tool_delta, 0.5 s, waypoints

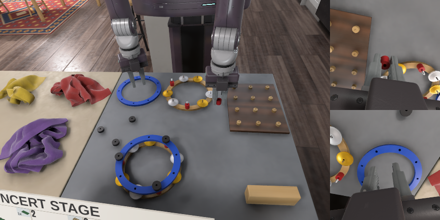R -154 486 639, 0 100 1, -96 0 -30, 28. L 132 498 518, 0 100 -1, -99 0 13, 17. Base. Camera 592, -7 71 70, 99 10 0

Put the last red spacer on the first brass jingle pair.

R500500500 L376531501500499500495 B500500500
